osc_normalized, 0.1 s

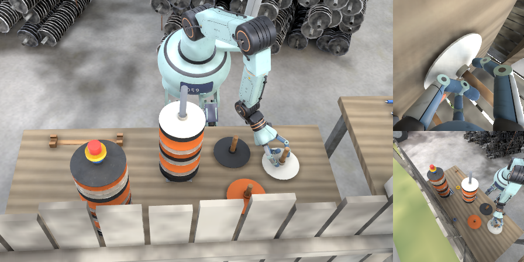R 409 301 24, 60 52 -61, 46 40 79, 53, tips 0 28 103, 33 19 147, -32 19 147. Base. Camera 1224 -177 1335, -59 10 -80, 7 99 7

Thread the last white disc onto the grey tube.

[0.000, 0.000, 0.000, 0.000, 0.000, 0.000, 0.25, 0.000, 0.000, 0.000, 0.000, 0.000, 0.000, 0.000, 0.000, 0.000, 0.000, 0.000, 0.000]
